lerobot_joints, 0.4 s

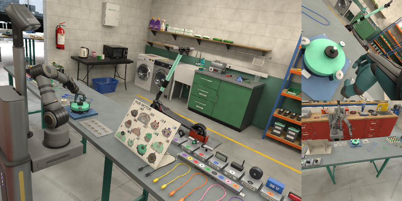R joints -110 31 -65 108 -3 34 56, 380 328 123, 0 0 -100, 100 -1 0, 23, tips 13 15 91, 14 64 92, 5 37 62. Torso joints 553. Base. Camera -396 -1057 773, 71 62 -34, 69 -71 15
{"j1.pos": -109.9, "j2.pos": 30.8, "j3.pos": -65.3, "j4.pos": 108.1, "j5.pos": -2.6, "j6.pos": 34.5, "j7.pos": 56.2, "grip.pos": 28, "thumb_x.pos": 13.5, "thumb_y.pos": 14.9, "thumb_z.pos": 90.6, "index_x.pos": 13.6, "index_y.pos": 63.7, "index_z.pos": 91.7, "middle_x.pos": 5.5, "middle_y.pos": 36.8, "middle_z.pos": 62.4, "t1.pos": 552.9, "forward.pos": 0.0, "left.pos": 0.0, "turn_left.pos": 0.0}

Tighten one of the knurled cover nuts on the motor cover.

{"j1.pos": -80.4, "j2.pos": 11.2, "j3.pos": -36.8, "j4.pos": 117.2, "j5.pos": 6.2, "j6.pos": 17.1, "j7.pos": 3.2, "grip.pos": 28, "thumb_x.pos": 13.0, "thumb_y.pos": 15.3, "thumb_z.pos": 90.7, "index_x.pos": 13.9, "index_y.pos": 64.0, "index_z.pos": 91.7, "middle_x.pos": 4.7, "middle_y.pos": 36.8, "middle_z.pos": 61.9, "t1.pos": 553.0, "forward.pos": 0.0, "left.pos": 0.0, "turn_left.pos": 0.0}
